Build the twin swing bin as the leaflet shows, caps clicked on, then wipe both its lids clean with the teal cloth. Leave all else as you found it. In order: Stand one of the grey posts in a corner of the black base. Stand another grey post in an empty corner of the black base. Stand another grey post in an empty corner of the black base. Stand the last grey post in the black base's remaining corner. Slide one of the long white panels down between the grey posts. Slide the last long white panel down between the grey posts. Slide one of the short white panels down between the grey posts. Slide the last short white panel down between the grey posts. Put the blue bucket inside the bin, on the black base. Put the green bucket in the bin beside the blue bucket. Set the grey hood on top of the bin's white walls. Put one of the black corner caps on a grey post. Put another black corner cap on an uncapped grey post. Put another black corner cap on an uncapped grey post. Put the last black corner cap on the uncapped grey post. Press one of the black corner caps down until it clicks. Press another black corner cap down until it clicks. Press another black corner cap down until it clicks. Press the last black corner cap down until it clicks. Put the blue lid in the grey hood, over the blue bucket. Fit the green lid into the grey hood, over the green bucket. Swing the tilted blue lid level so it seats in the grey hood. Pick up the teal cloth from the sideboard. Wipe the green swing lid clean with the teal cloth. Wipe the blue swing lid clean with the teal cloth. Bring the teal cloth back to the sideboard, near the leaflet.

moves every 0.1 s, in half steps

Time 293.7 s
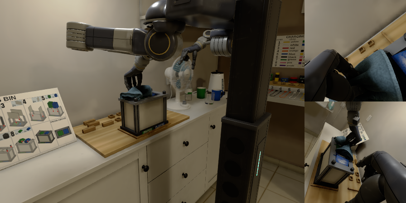C515 R552520536472595486415469457063t515493625i515600625m506544574r490540566l479539560e643513517 L478548493500600500570500429007t515470625i521448626m504448626r487452622l472451610e438485421

L537508455
L535506458e503500510
L526506466
L505508488
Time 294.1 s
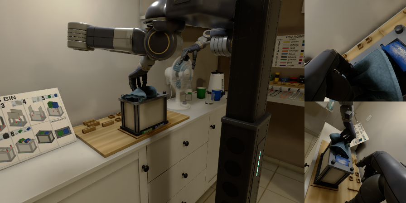C515 R553520535472595486415469457063t515493625i515600625m506544574r490540566l479539560e643512517 L484548486500600501570501429007t515470625i521448626m504448626r487452622l472451610e438484423

L485508509
L470506526
L462506533e500498494
L462508533
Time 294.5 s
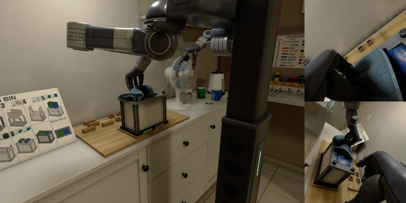C515 R553520535472595486415469457063t515493625i515600625m506544574r490540566l479539560e643512517 L479548491500600500570500429007t515470625i521448626m504449626r487452622l472451610e438485422

L470506524
L492506501
L513506479
L528506464
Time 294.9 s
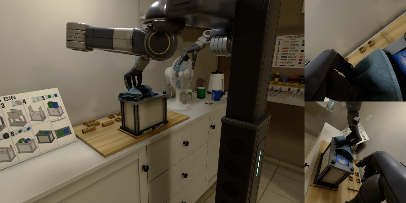C515 R552520536472595486415469457063t515493625i515600625m506544574r490540566l479539560e643512517 L478548492500600500570500429007t515470625i521448626m504448626r487452622l472451610e438485421

L537508457e505500512
L535508458
L526506466
L507508488
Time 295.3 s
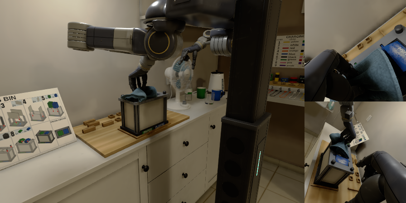C515 R553520535472595486415469457063t515493625i515600625m506544574r490540566l479539560e643512517 L484548486500600501570501429007t515470625i521448626m504448626r487452622l472451610e438485423

L487508509
L470506526
L460506533e497500490
L462506531e500496494
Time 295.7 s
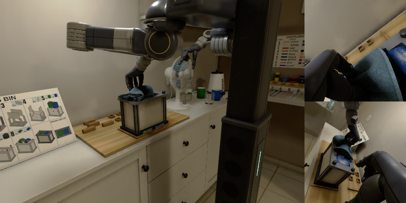C515 R553520535472595486415469457063t515493625i515600625m506544574r490540566l479539560e643512517 L478548492500600500570500429007t515470625i521448626m504449626r487452622l472451610e438485422

L472506524
L492506503
L513506479
L528508464
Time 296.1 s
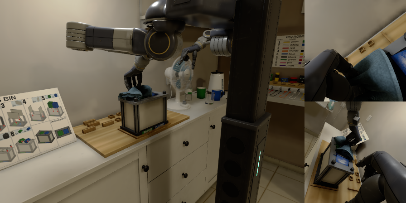C515 R552520536472595486415469457063t515493625i515600625m506544574r490540566l479539560e643512517 L478548492500600500570500429007t515470625i521448626m504448626r487452622l472451610e438485421

L537508457
L535506458e505500512
L528504466e503496510
L517492479
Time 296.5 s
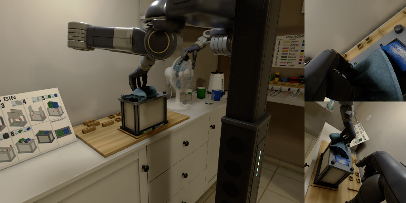C515 R553520535472595486415469457063t515493625i515600625m506544574r490540566l479539560e643512517 L484548486500600501570501429007t515470625i521448626m504448626r487452622l472451610e438484423

L511480491
L525476516
L545478539e529494568
L558486554e540494584
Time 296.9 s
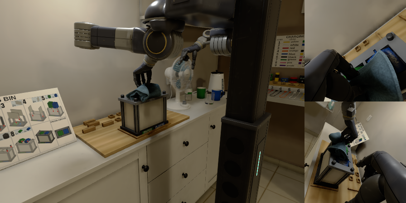C515 R552520535472595486415469457063t515493625i515600625m506544574r490540566l479539560e643512517 L491543491500600500570500429007t515470625i521448626m504448626r487452622l472451610e442483431

L562496558e548500585
L553508547e543508569
L538520532e531514548
L517526515
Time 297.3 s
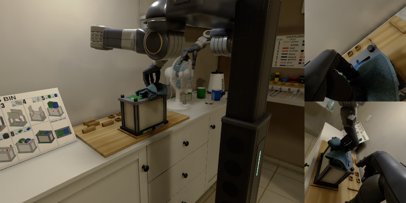C515 R553520536472595486415469457063t515493625i515600625m506544574r490540566l479539560e643512517 L502546502500600500570500429007t515470625i521448626m504448626r487452622l472451610e450484446

L502526504
L491516509
L479508517
L466508530
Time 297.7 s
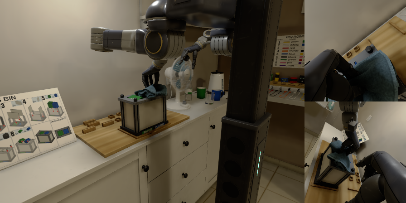C515 R553520535472595486415469457063t515493625i515600625m506544574r490540566l479539560e643512517 L499548505500600500570500429007t515470625i521448626m504449626r487452622l472451610e450486447

L460508537e489500487
L462508533e493498490
L471506522
L492506501
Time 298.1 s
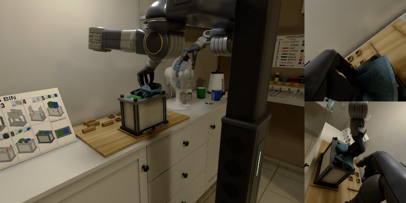C515 R553520535472595486415469457063t515493625i515600625m506544574r490540566l479539560e643512517 L493548511501600500570499429007t515470625i521448626m504449626r487452622l472451610e449486445

L513506479
L528508464
L537508457e511502513
L537508459e513500515
